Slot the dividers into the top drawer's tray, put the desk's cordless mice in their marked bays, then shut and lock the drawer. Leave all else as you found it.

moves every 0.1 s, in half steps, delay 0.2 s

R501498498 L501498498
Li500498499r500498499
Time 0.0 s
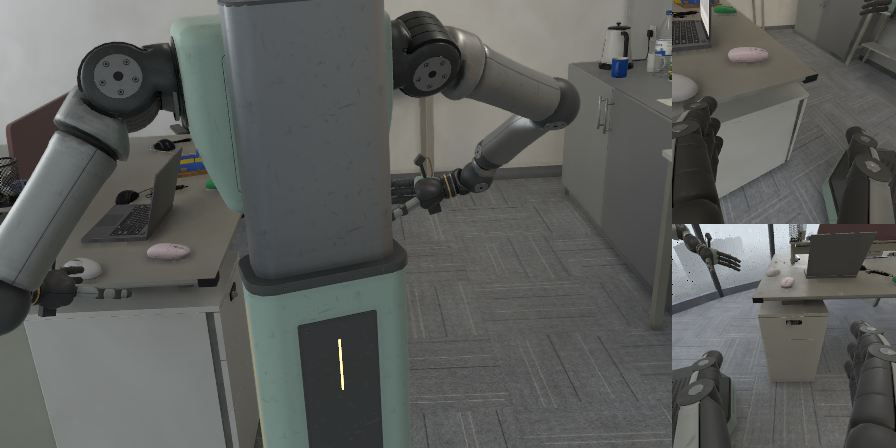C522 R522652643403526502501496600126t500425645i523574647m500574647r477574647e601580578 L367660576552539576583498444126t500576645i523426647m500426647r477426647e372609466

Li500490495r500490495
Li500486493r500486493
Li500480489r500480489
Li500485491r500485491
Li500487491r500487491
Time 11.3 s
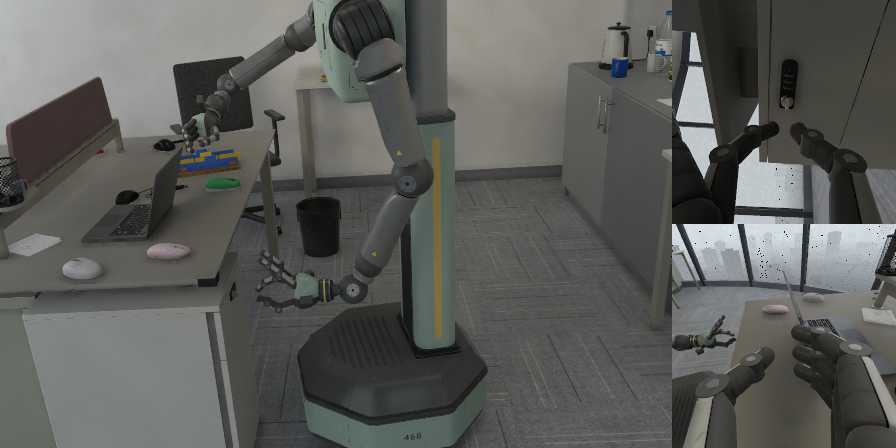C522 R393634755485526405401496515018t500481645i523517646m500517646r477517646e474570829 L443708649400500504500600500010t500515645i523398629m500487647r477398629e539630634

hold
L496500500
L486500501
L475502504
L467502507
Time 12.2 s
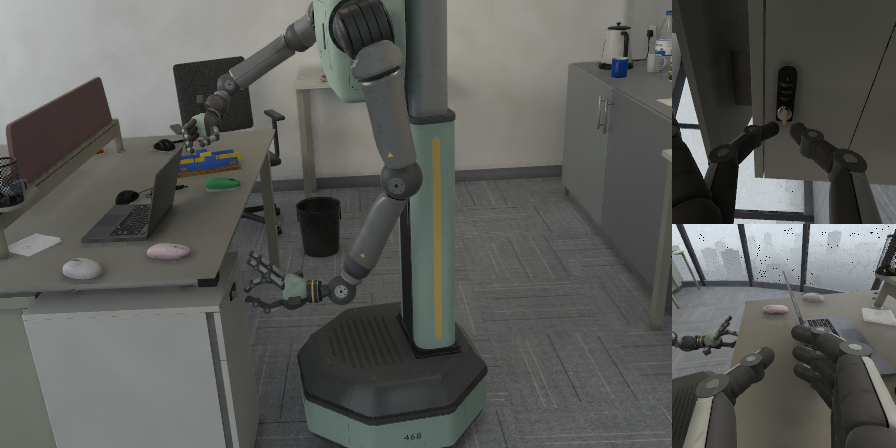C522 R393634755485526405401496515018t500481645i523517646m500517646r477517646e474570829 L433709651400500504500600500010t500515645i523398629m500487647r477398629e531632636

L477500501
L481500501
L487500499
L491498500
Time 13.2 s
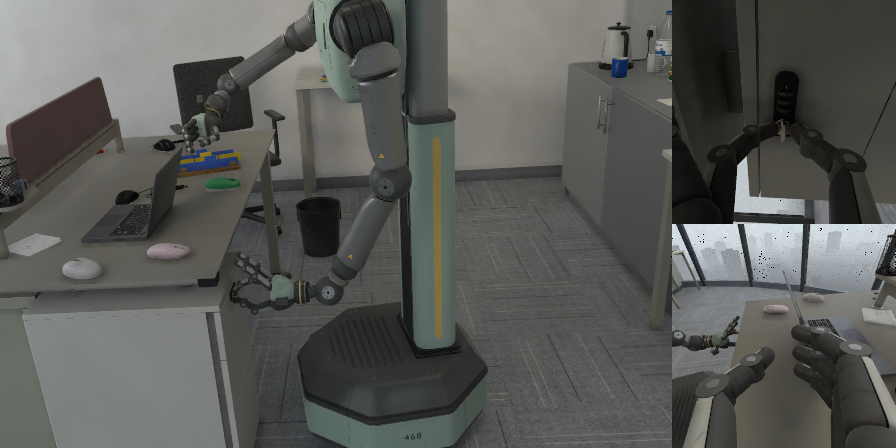C522 R393634755485526405401496515018t500481645i523517646m500517646r477517646e474570829 L427709651400500504500600500010t500515645i523398629m500487646r477398629e527632637

Lt500494498i500504504m500507497r500504504
Li500504504r500505504
Lt500496499i500504503m500506498
Lt500496499i500501501m500508497r500501501
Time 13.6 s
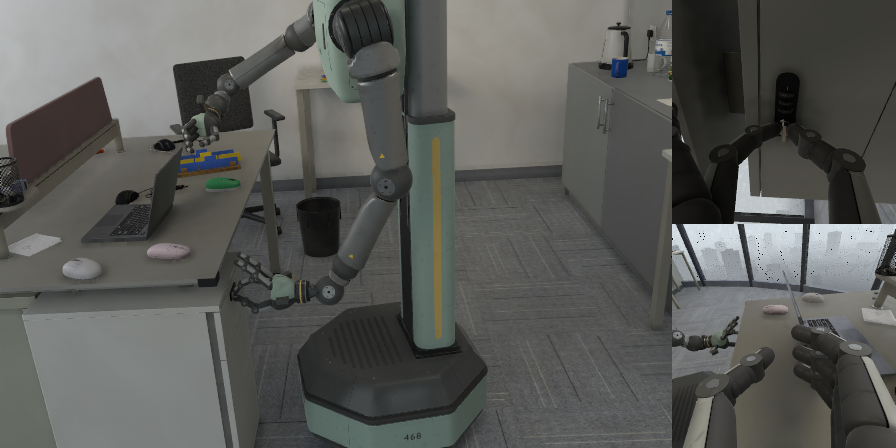C522 R393634755485526405401496515018t500481645i523517646m500517646r477517646e474570830 L428709652400500504500600500004t500511644i523400631m500489646r477400631e527632637

Lt500495498i500501500m500509496r500498498
Lt500495498i500503502m500511496r500497498
Lt500494497i500503502m500512495
Lt500493497i500504503m500513494r500502502
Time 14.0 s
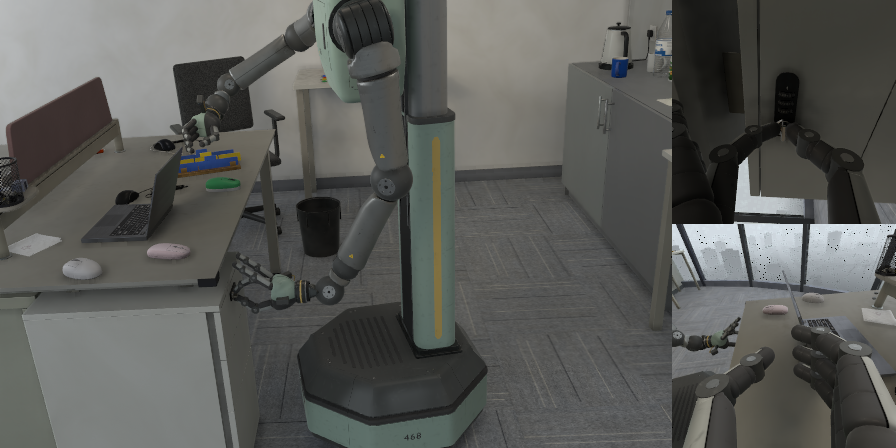C522 R393634755485526405401496515018t500481645i523517646m500517646r477517646e474570830 L428709652400500504500600500004t500511644i523403634m500489646r477404634e527632637

Lt500492497i500504503m500514494
Li500504503m500515493r500501501
Lt500491496i500503502m500517492r500501500
Lt500490495i500503502m500518491
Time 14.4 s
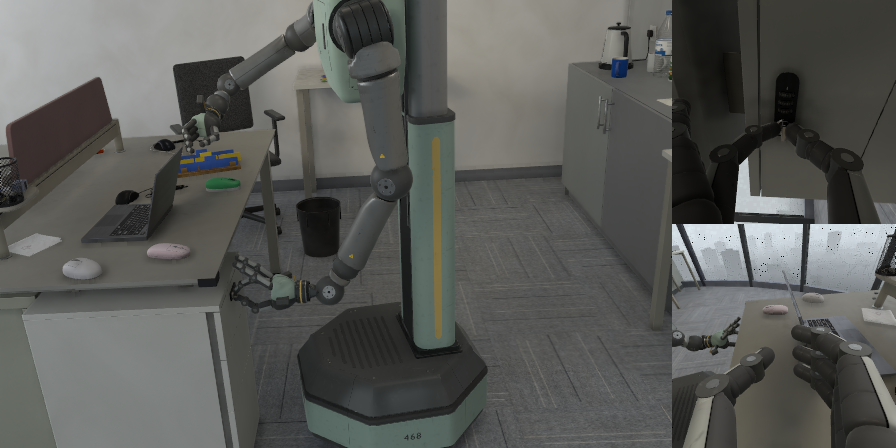C522 R393634755485526405401496515018t500481645i523517646m500517646r477517646e474570830 L428709652400500504500600500003t500510644i523409638m500489646r477405636e527632637

Lm500519491r500501500
L503500499504500500500t500489495i500503502m500520490r500505503
L503500499507500499500t500488494m500521489r500506504
L501500498514500499500t500487494i500503501m500523488r500506504
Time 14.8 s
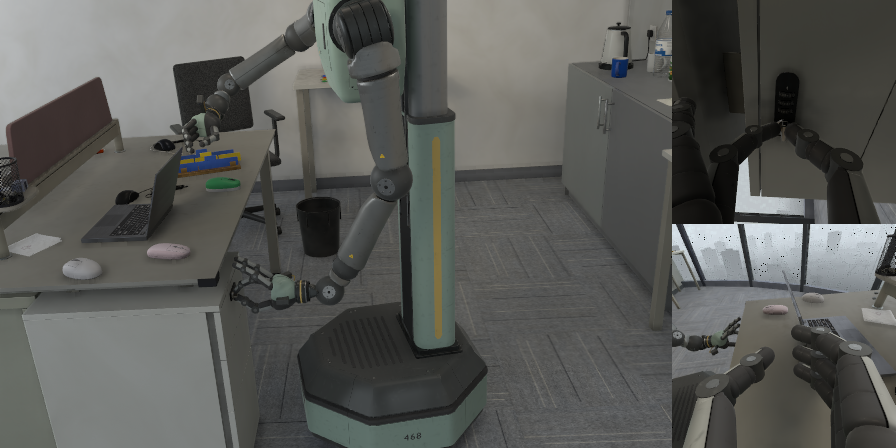C522 R393634755485526405401496515018t500481645i523517646m500517646r477517646e474570830 L428709652400499504500600501003t500510643i523411639m500489646r477407636e527632637

L501500498522500498500t500486493i500502501m500524487r500505503
L501500498527500497500t500485493i500502501m500526487r500504503
L501500498530500499500t500485492i500502501m500527485r500504502
L501500498533500498500
